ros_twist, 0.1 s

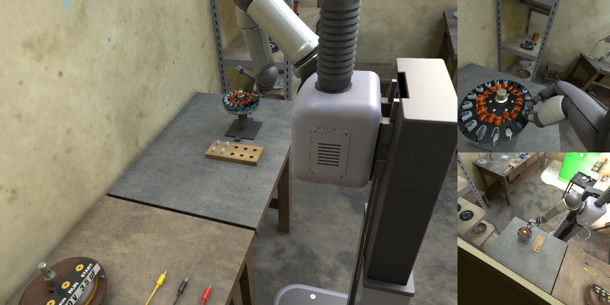R 337 -458 966, 52 -13 -84, -27 -96 -2, 0, tips 14 30 104, 14 47 105, 6 38 52, -9 36 47. Base. Camera 27 625 1586, 30 -73 -61, -95 -30 -11

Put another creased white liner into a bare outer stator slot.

twist: {linear: {x: -0.001, y: -0.002, z: -0.003}, angular: {x: 0.00, y: 0.00, z: 0.00}}
gripper: {position: 0.000}
thumb: {thumb_x: 0.000, thumb_y: 0.000, thumb_z: 0.000}
index: {index_x: 0.000, index_y: 0.000, index_z: 0.000}
middle: {middle_x: 0.000, middle_y: 0.000, middle_z: 0.000}
ring: {ring_x: 0.000, ring_y: 0.000, ring_z: 0.000}
cmd_vel: {linear: {x: 0.000, y: 0.000}, angular: {z: 0.00}}
